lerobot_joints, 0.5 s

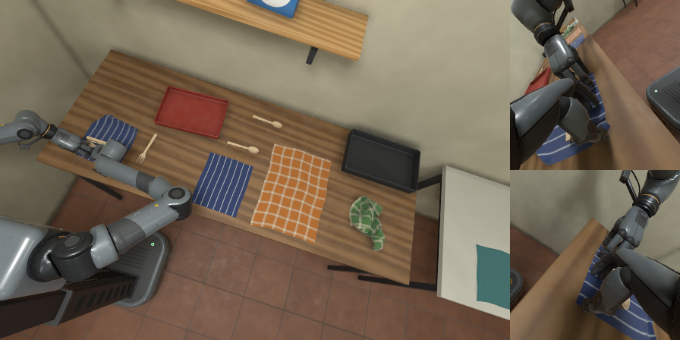R joints 53 49 -79 117 62 -41 -3, 437 30 21, 1 0 -100, 13 99 0, 50, tips 17 13 123, 27 80 125, 6 80 124, -13 40 66. L joints 26 67 -46 118 92 -55 -48, 447 161 21, 0 -1 -100, -3 100 -1, 46, tips 17 -16 123, 26 -78 125, 6 -78 125, -13 -41 67. Torso joints 706. Base. Camera 168 -585 1146, 35 -2 -94, 24 -96 11
{"right_j1.pos": 52.9, "right_j2.pos": 49.0, "right_j3.pos": -78.8, "right_j4.pos": 117.1, "right_j5.pos": 62.3, "right_j6.pos": -41.3, "right_j7.pos": -3.0, "right_grip.pos": 52, "right_thumb_x.pos": 16.6, "right_thumb_y.pos": 13.3, "right_thumb_z.pos": 123.3, "right_index_x.pos": 26.5, "right_index_y.pos": 79.8, "right_index_z.pos": 124.9, "right_middle_x.pos": 5.6, "right_middle_y.pos": 80.1, "right_middle_z.pos": 124.3, "right_ring_x.pos": -13.1, "right_ring_y.pos": 40.4, "right_ring_z.pos": 66.3, "left_j1.pos": 26.0, "left_j2.pos": 67.5, "left_j3.pos": -45.8, "left_j4.pos": 118.1, "left_j5.pos": 91.8, "left_j6.pos": -54.5, "left_j7.pos": -48.3, "left_grip.pos": 48, "left_thumb_x.pos": 16.6, "left_thumb_y.pos": -15.6, "left_thumb_z.pos": 123.4, "left_index_x.pos": 26.4, "left_index_y.pos": -78.2, "left_index_z.pos": 124.6, "left_middle_x.pos": 5.6, "left_middle_y.pos": -78.2, "left_middle_z.pos": 124.6, "left_ring_x.pos": -13.1, "left_ring_y.pos": -40.7, "left_ring_z.pos": 66.9, "t1.pos": 706.2, "forward.pos": 0.0, "left.pos": 0.0, "turn_left.pos": 0.0}

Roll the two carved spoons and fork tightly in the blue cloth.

{"right_j1.pos": 52.4, "right_j2.pos": 48.2, "right_j3.pos": -79.2, "right_j4.pos": 115.9, "right_j5.pos": 62.0, "right_j6.pos": -40.7, "right_j7.pos": -3.6, "right_grip.pos": 52, "right_thumb_x.pos": 16.5, "right_thumb_y.pos": 13.4, "right_thumb_z.pos": 123.3, "right_index_x.pos": 26.6, "right_index_y.pos": 79.5, "right_index_z.pos": 124.8, "right_middle_x.pos": 5.6, "right_middle_y.pos": 79.6, "right_middle_z.pos": 124.5, "right_ring_x.pos": -13.1, "right_ring_y.pos": 40.3, "right_ring_z.pos": 66.1, "left_j1.pos": 25.8, "left_j2.pos": 66.7, "left_j3.pos": -46.4, "left_j4.pos": 117.1, "left_j5.pos": 91.2, "left_j6.pos": -54.2, "left_j7.pos": -48.8, "left_grip.pos": 48, "left_thumb_x.pos": 17.3, "left_thumb_y.pos": -15.1, "left_thumb_z.pos": 123.4, "left_index_x.pos": 26.6, "left_index_y.pos": -79.0, "left_index_z.pos": 125.3, "left_middle_x.pos": 5.6, "left_middle_y.pos": -78.3, "left_middle_z.pos": 124.6, "left_ring_x.pos": -13.2, "left_ring_y.pos": -40.7, "left_ring_z.pos": 67.0, "t1.pos": 706.1, "forward.pos": 0.0, "left.pos": 0.0, "turn_left.pos": 0.0}
